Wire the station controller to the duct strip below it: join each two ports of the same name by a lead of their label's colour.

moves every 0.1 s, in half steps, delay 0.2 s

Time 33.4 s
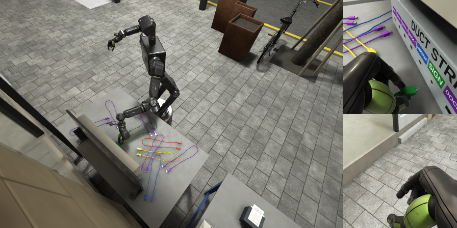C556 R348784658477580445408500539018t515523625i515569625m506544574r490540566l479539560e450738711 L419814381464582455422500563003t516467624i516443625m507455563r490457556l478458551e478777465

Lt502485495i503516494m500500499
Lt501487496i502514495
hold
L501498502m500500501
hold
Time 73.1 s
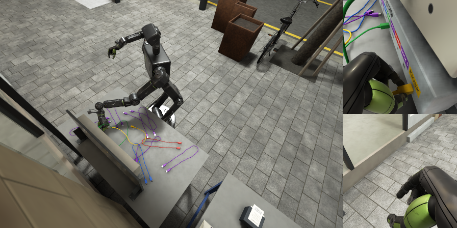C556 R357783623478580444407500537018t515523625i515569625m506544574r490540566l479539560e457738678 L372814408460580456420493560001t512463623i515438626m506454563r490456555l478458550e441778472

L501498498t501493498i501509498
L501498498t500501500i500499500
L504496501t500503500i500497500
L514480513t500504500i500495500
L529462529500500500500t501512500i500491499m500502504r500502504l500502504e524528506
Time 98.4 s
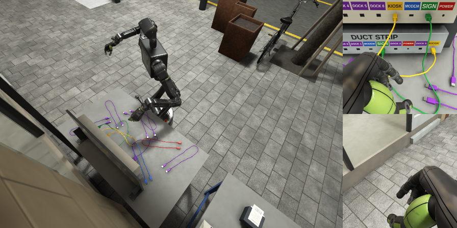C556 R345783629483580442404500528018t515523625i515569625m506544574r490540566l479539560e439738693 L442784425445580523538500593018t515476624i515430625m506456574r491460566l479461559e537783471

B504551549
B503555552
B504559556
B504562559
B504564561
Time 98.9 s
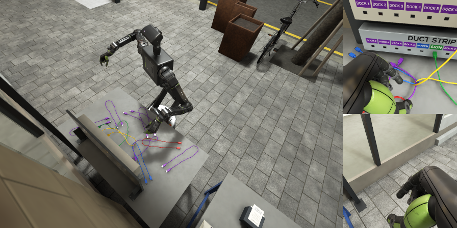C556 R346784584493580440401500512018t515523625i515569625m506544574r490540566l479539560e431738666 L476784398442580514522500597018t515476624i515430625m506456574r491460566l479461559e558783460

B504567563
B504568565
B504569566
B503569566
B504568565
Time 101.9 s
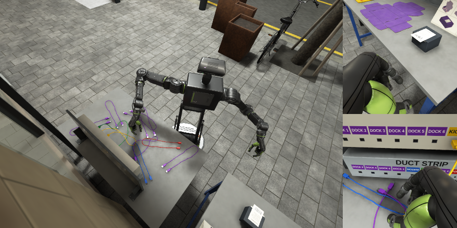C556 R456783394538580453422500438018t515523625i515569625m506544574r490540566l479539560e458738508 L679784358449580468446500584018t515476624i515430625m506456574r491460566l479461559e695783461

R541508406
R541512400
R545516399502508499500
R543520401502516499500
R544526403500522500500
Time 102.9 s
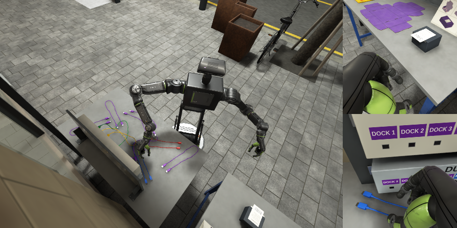C556 R476794347527580447410500456018t515523625i515569625m506544574r490540566l479539560e452727450 L679784357450580468446500584018t515476624i515430625m506456574r491460566l479461559e695782461

R537570430500528500500
R531576440500528500500e570568416
R522572459500522500500
R513560478500514500500
R504532491
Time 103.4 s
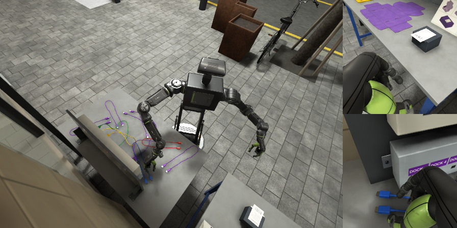C556 R486814326512580441402500481018t515523625i515569625m506544574r490540566l479539560e472743418 L680784357449580468446500584018t515476624i515430625m506456574r491460566l479461559e695783461

R500508500
hold
hold
hold
hold
R496498501
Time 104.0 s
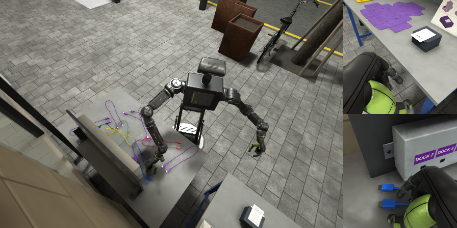C556 R486818324510580441401500483018t515523625i515569625m506544574r490540566l479539560e474746416 L680784357449580468446500584018t515476624i515430625m506456574r491460566l479461559e695783461

R494498502
R496498501
hold
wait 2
R491506490t500506499i500497500
R486516479t502519495i502485496m500500498r500500498l500500498
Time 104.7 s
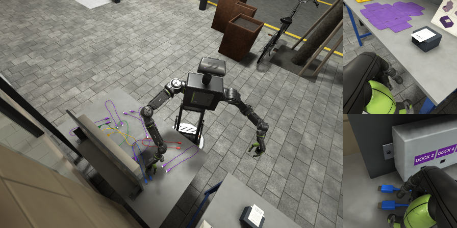C556 R486818324510580441401500483018t515523625i515569625m506544574r490540566l479539560e474746416 L680784357449580468446500584018t515476624i515430625m506456574r491460566l479461559e695783461

R488526485t500507498i500495499m500499500r501500500l501500500
R495530495t502518495i502484495m500500498r500500498l500500498
R498526501t499498501i499501501m500500501r500500501l500500501
R501518502t500503500i500497500m500501498r499500498l500500498
Rt499489503i498509503m500500502r500500502l500500501
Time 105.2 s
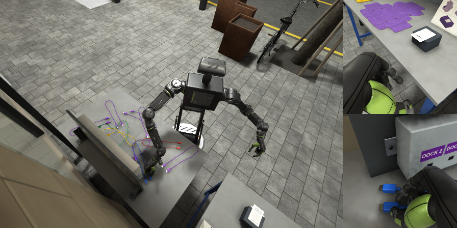C556 R484824321510580441401500483000t516536622i517558623m506543573r490540565l479539558e477750415 L680784357449580468446500584018t515476624i515430625m506456574r491460566l479461559e695783461

Rt498488503i498510503r500500501
Rt497487503i498510502m500500502
Rt499494501i499506501
Ri499506501
Rt498497500
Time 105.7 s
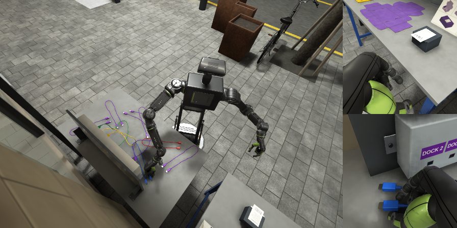C556 R484825321510580440401500483012t516527625i515565625m506543574r490540566l478539559e478751415 L680784357449580468446500584018t515476624i515430625m506456574r491460566l479461559e695783461

R499506502500502500500i499506501
R499504502500504500500t498505500i499498501
Rt499506500i500496500
Rt499507500i500494500
Rt500507499i501492499
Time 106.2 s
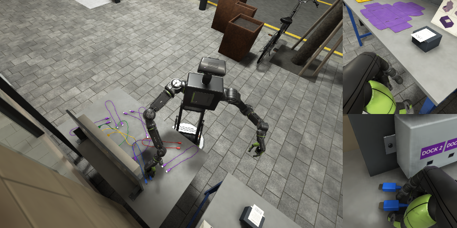C556 R484825321509579440401499485011t515528625i515565626m506544574r490540566l478539559e479751414 L680784357449580468446500584018t515476624i515430625m506456574r491460566l479461559e695783461

R499504504t499506500
Rt499502499i500497499
Rt500513496i502488496m500500498r500500499l501500499
Rt501524490i504477490m500500497r500500497l501500497
Rt502532486i505470485m500500497
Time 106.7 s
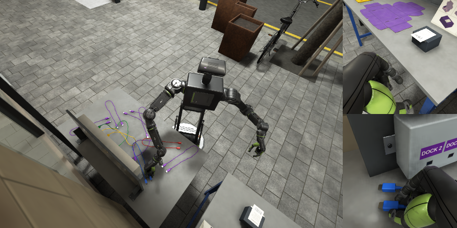C556 R484825321509579440401500485005t516532625i516561626m506544574r490540566l478539559e478751414 L680784357449580468446500584018t515476624i515430625m506456574r491460566l479461559e695783461

Rm500500497r500500497
Rm500500497r500500497l501501498
Rt501529487i504471485m500500497l501501498
Rm500500497r500500497l500501498
hold
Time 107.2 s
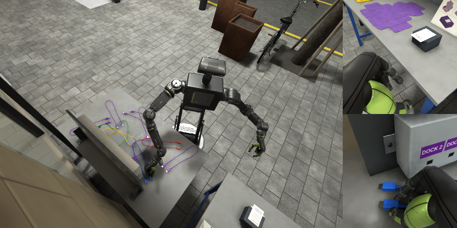C556 R484825321509580440401500485002t517534624i517559625m506544569r490540561l479540556e479751414 L680784357449580468446500584018t515476624i515430625m506456574r491460566l479461559e695783461

R499500504t502529487i505471486m500500497r500501497l500500498
R499494504
R499484502m500500497r500501498l500501498
R497468503t501526489i505474488m500500497r500501498l500501498
R499456502t500518494i503482493
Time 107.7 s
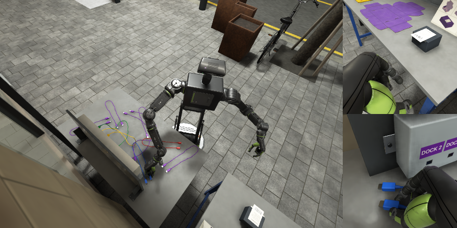C556 R484824321509580440401500485002t517534624i516559625m507544565r490541558l479540553e478751415 L680784357449580468446500584018t515476624i515430625m506456574r491460566l479461559e695783461

R499450502t499513496i502486496m500501498r499501499l500501499
R499450502i502486495r499501499
R499466502r499502499
Rt501514495
hold
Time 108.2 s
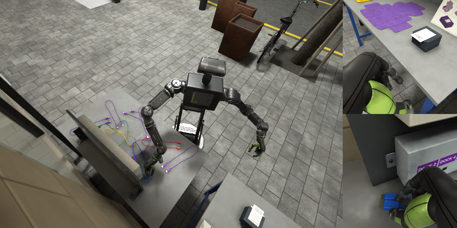C556 R484813321509580440401500485004t516533625i516559625m507545562r490542556l478542551e474745416 L680784357449580468446500584018t515476624i515430625m506456574r491460566l479461559e695783461

hold
hold
R501498502
hold
R501498502
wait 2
R511478518
R524456535e479472514
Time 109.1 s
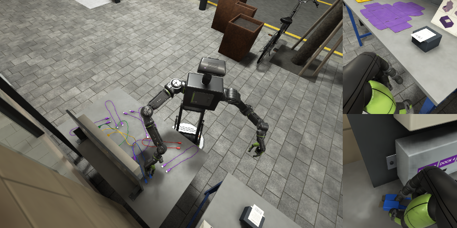C556 R484813321509580440401500485004t516533624i516559625m507545562r490543556l478542551e474745416 L680784357449580468446500584018t515476624i515430625m506456574r491460566l479461559e695783461

R533438545500500500500t501516495i503485495e477462515
R537436550t501519493i503482493
R538434548t501522492i504480492
R535440544t502525490i504477489
R529448538t502528489i504474488
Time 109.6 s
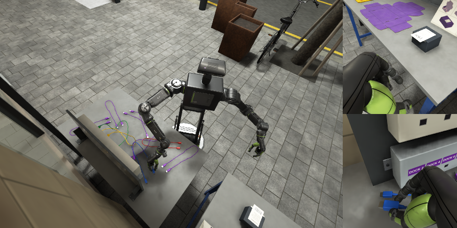C556 R491802330509580440401500485004t516533624i516559625m507545562r490543556l478542551e470739420 L680784357449580468446500584018t515476624i515430625m506456574r491460566l479461559e695783461

R523460529t503530487i503471485
R511476518
Rt504527489i503475488
Rt503519493i502482493
Rt503514496i502488496
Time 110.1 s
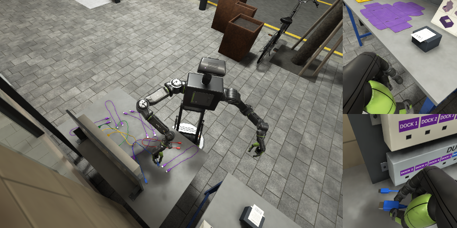C556 R498791338509580440401500485003t515533624i516558625m507545562r490543556l478542551e467735422 L680784357449580468446500584018t515476624i515430625m506456574r491460566l479461559e695783461

hold
R496498507500502500500i502487495
R478492527500514500500t501515495e491494511
R456488551500526500500e483490521
R438494569500536500500e479496529
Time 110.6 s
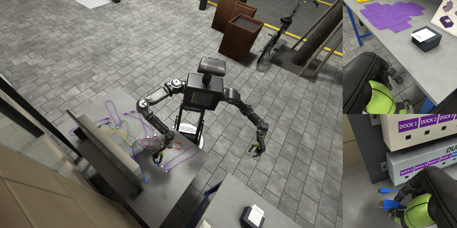C556 R497791339508580440401500487004t517533625i516559625m507545562r490543556l478542551e466734423 L680784357449580468446500584018t515476624i515430625m506456574r491460566l479461559e695783461

R431504575500540500500t501516495i503485495e475504536
R429510573500540500500t501519493i503482493e475506538
R426512572500540500500t501522492i504479492
R428518572500540500500t501520492i503481492e480526541
R430518569500540500500t500514495i502486495e480548549
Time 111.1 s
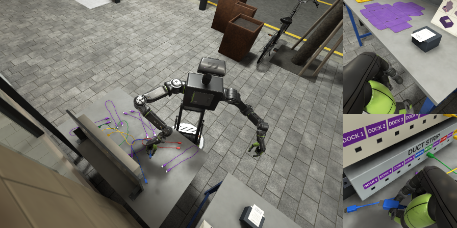C556 R479791357488579440402500520004t517533624i516559625m507545562r490543556l478542551e460735433 L680784357449580468446500584018t515476624i515430625m506456574r491460566l479461559e695783461

R427520568500540500500e480558557
R423520567501540502500e487562558
R422522563501540502500i502487495e492558554
R421526561500538500500e494546554
R418530556500530500500e492526554
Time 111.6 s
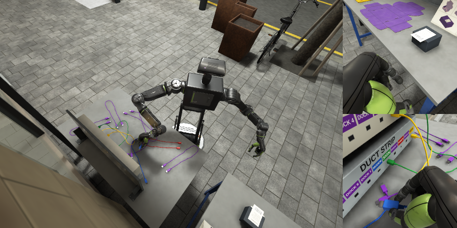C556 R459797375467580449416500554004t517533624i516559625m507545562r490543556l478542551e455749447 L680784357449580468446500584018t515476624i515430625m506456574r491460566l479461559e695783461

R414534551500520500500e488506555
R408540534
R410546510t501516495i502485495
R429546470
R459540434t501519493i502482493
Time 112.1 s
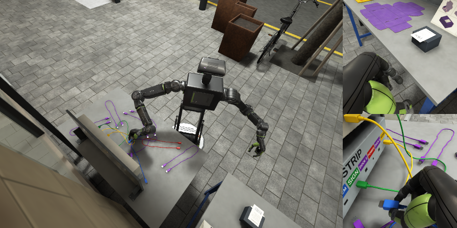C556 R438805387458580456428500569004t517533624i516559625m507545562r490543556l478542551e453751458 L679784357449580468446500584018t515476624i515430625m506456574r491460566l479461559e695783461

R488528425t502521492i504479491
R501514437t502524490i505476489
R507504465t502527489i504473488
R505498488498500501500t502525490i500475488
Rt502517494i503483494
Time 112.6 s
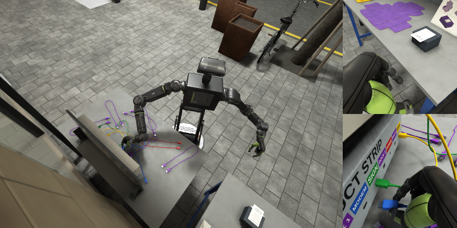C556 R428815373458580457428500569003t516534624i518559625m507545562r490543556l478542551e458758448 L679784357449580468446500584018t515476624i515430625m506456574r491460566l479461559e695783461

Rt501514495i501487495
Rt501514496
hold
R502498499
R502498499
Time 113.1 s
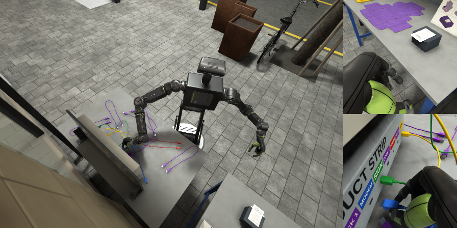C556 R428815372458580456428500570004t517533624i516559625m507545562r490543556l478542551e458759448 L679784357449580468446500584018t515476624i515430625m506456574r491460566l479461559e695783461

hold
hold
R495496495505500503500
R491494488510500506500
R492494488507500504500
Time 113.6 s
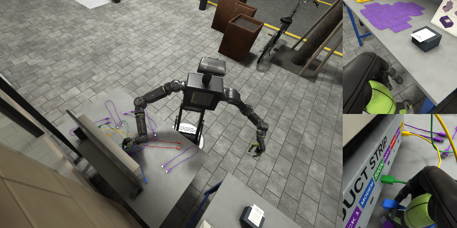C556 R428815372458580457428500570004t517533625i516559625m507545562r490543556l478542551e459759447 L679784357449580468446500584018t515476624i515430625m506456574r491460566l479461559e695783461

R493496491
hold
R498496501
hold
hold
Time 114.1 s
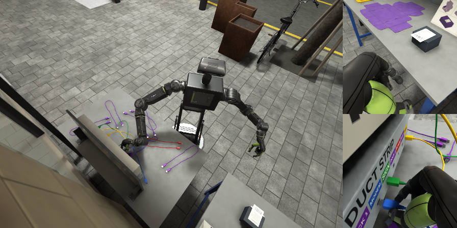C556 R426814369456581460428495569004t517533625i516559625m507545562r490543556l478542551e460759443 L679784357449580468446500584018t515476624i515430625m506456574r491460566l479461559e695783461

R501498502
hold
hold
R501498504
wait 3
R500498500502500501500
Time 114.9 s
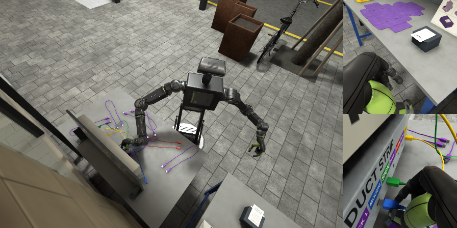C556 R426814370456580460428495569004t517533625i516559625m507545562r490543556l478542551e460759444 L679784357449580468446500584018t515476624i515430625m506456574r491460566l479461559e695783461

R498498499504500501500
R497496497t499514495
R495496497
R496498495
R496498493498500499500
Rt501515495i503485495
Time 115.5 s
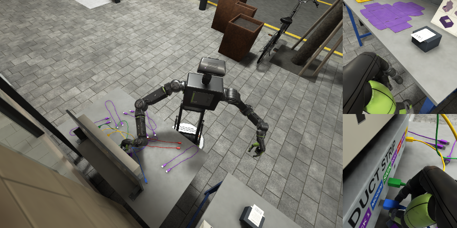C556 R425814369456581462428493569004t516533624i516559625m507545562r490543556l478542551e461759442 L679784357449580468446500584018t515476624i515430625m506456574r491460566l479461559e695783461

Rt502518494i503482493
Rt504521492i504479491
Rt504524490i504476489
Rt505527489i505474488
Rt505529487i504471485
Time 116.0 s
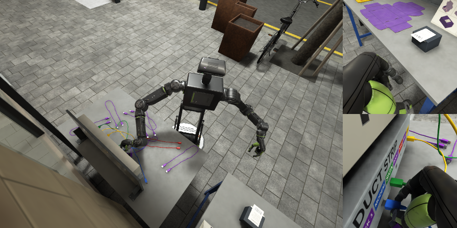C556 R425814368456581461428494570003t514534624i517559625m507545562r490543556l478542551e461759442 L680784357449580468446500584018t515476624i515430625m506456574r491460566l479461559e695783461

hold
Rt506529487i505471486
hold
hold
R500498500495510497500
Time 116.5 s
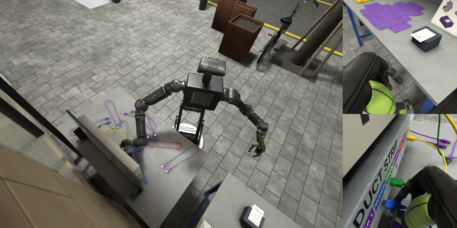C556 R425814368456581461428494570002t514535624i516559625m507545562r490543556l478542551e461759442 L680784357449580468446500584018t515476624i515430625m506456574r491460566l479461559e695783461

R499500498491520496500
R499500498493516496500
R497498497
R495498497498492499500e492490508
R495498497498480499500t508528487
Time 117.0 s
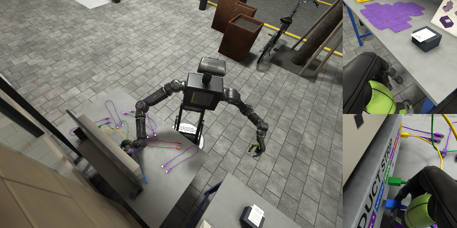C556 R425814368454581462435499576002t514535624i516559625m507545562r490543556l478542551e463760440 L680784357449580468446500584018t515476624i515430625m506456574r491460566l479461559e695783461

R495500497498482499500
R494500493497492497500
R493500489497498497500
R492498488495500497500
hold
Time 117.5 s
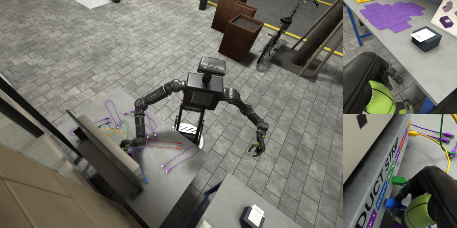C556 R425814367460581457428502569002t515535623i516560625m507545562r490543556l478542551e461759443 L680784358449580468446500584018t515476624i515430625m506456574r491460566l479461559e695783461

hold
R493502491494498502500
R493502489490500503500
R493502489492500502500
Rt509527488
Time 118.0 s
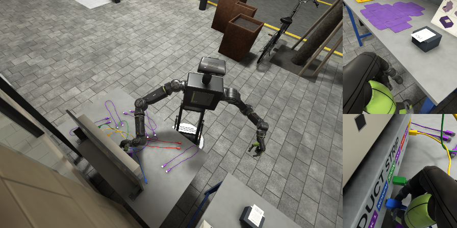C556 R424814367460580455428503569002t514535623i516560625m507545562r490543556l478542551e460759443 L680784358449580468446500584018t515476624i515430625m506456574r491460566l479461559e695783461

hold
hold
R492504492493498504500
R490506494489498507500
R490506494491500505500
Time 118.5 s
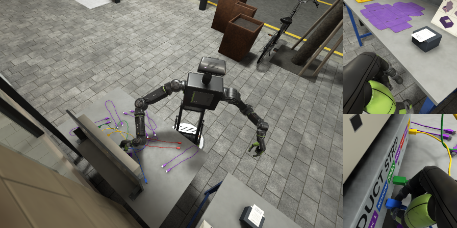C556 R424815367458577452428504570002t515535623i516560625m507545562r490543556l478542551e460759444 L680784358449580468446500584018t515476624i515430625m506456574r491460566l479461559e695783461

hold
hold
R488506495495500504500
R487510497491500507500
hold
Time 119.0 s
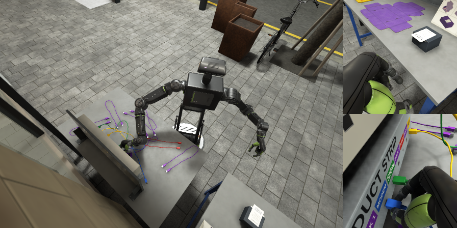C556 R424815367456574449428505569002t515535624i516559625m507545562r490543556l478542551e460760445 L680784358449580468446500584018t515476624i515430625m506456574r491460566l479461559e695783461

R488506495496500501500t510529487
hold
Rt504529487
R490504494
R489502491503500495500
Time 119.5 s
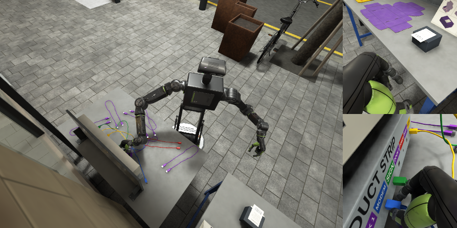C556 R424815367454571447428505569003t515534624i517558625m507545562r490543556l478542551e460760446 L680784358449580468446500584018t515476624i515430625m506456574r491460566l479461559e695783461

R489500489506500490500
R489500489
hold
hold
R495500497t506522491i504478490
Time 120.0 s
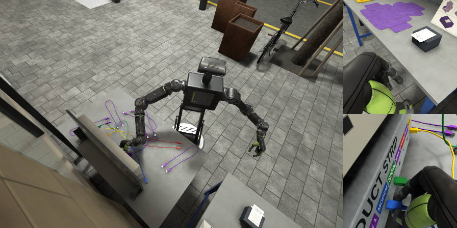C556 R423815367457575449428507569002t512534623i516558625m507545562r490543556l478542551e460760445 L680784358449580468446500584018t515476624i515430625m506456574r491460566l479461559e695783461

R501498502t502508498i501492498
Rt500499500i500501500
R501496502t500497500i500503500
R509484512t500495500i500505500
R517472524t502490500i500510499m500499505r500498504l501498503
R523464531t502492501i499509500m500499504l501497504
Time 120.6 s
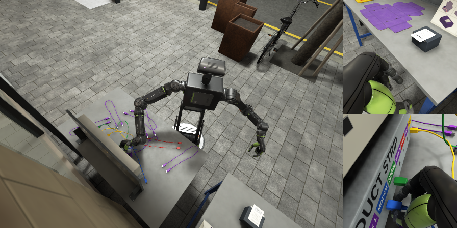C556 R423814367458574448428507569007t512532624i516562625m507545562r490543556l478542551e459759447 L679784357449580468446500584018t515476624i515430625m506456574r491460566l479461559e695783461

R521464530i499505500m500499509r500498507l500499504
R513476517t501499500m500499507r500500504l500499502
R504492507m500500506r500500503l500500502
Rr500500502
Rt501500500m499500502r500500502l501500502
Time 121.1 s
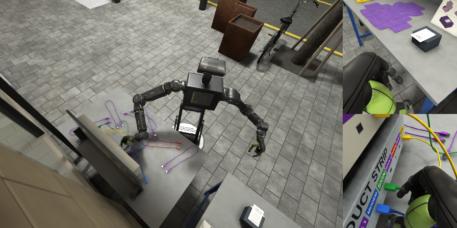C556 R428807372457574448428507569019t514523624i515570625m507543571r490541562l478540555e456756452 L679784357449580468446500584018t515476624i515430625m506456574r491460566l479461559e695783461

Rr500500502
Rm500500501r500500502l500500502
Rl500500502e502510501
Re507524504
R502498499r500499501e512536507
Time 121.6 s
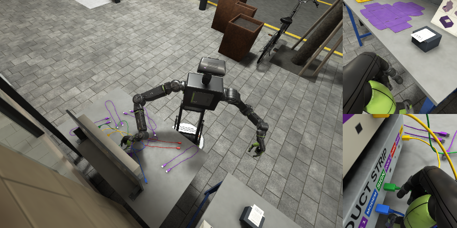C556 R428807372457574448428507569018t515524624i515570625m506543574r490541565l478539558e456756452 L679784357449580468446500584018t515476624i515430625m506456574r491460566l479461559e695783461

Re515540508
Re517540508
R499498502e521542507
Re524546506
Re526548505
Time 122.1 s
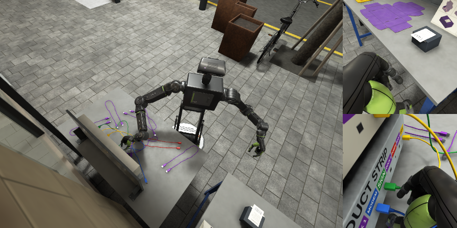C556 R428807372458575449428507569018t515524624i515570625m507543574r490540566l478539559e460766454 L679784357449580468446500584018t515476624i515430625m506456574r491460566l479461559e695783461

Re530546502
Re533546499
R500496500e537546498
Re538546496
R499498502e530534496
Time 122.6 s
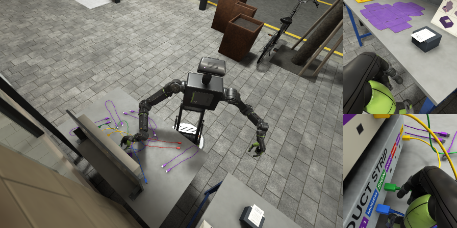C556 R428807372458575449428507569018t515524624i515570625m507543574r490540566l478539559e468779454 L679784357449580468446500584018t515476624i515430625m506456574r491460566l479461559e695783461

hold
hold
hold
R511488509501484502500
R520480519502468501500
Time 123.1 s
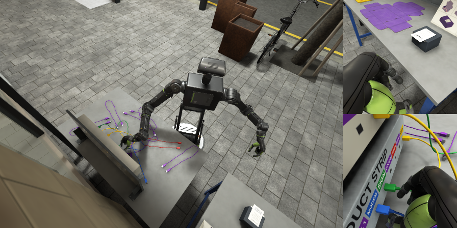C556 R428807372458575449428507569018t515524624i515570625m507543574r490540566l478539559e472783454 L679784357449580468446500584018t515476624i515430625m506456574r491460566l479461559e695783461

R523476525502460499500
R525474522502460499500
R524476520502462501500
R524476520502460501500e468458565
R524476520502460499500
